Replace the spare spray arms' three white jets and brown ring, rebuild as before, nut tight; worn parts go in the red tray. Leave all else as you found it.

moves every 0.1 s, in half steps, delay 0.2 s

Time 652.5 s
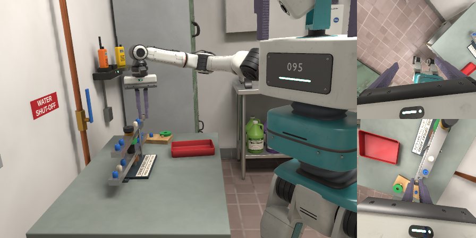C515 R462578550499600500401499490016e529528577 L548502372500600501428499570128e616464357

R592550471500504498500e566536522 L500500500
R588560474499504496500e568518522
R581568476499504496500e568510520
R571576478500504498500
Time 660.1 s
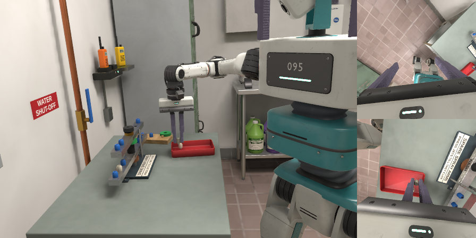C515 R496601526500600500400500496016e544535583 L548502372500600501428499570128e616464357

R500524500
R498512500
hold
hold
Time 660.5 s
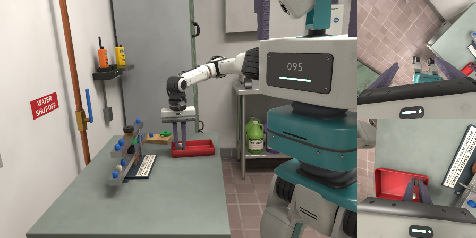C515 R497609526500600500400500497016e545534583 L548502372500600501428499570128e616464357

R500500500500500500510
R500500500500500500509
hold
hold
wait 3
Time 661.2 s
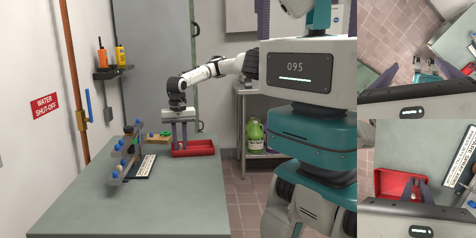C515 R497609526500600500400500497025e545534583 L548502372500600501428499570128e616464357

hold
R500484500
R500464500e504506501
R495442497e495508497
R486424493500502500500e480502492
R470416486500504500500
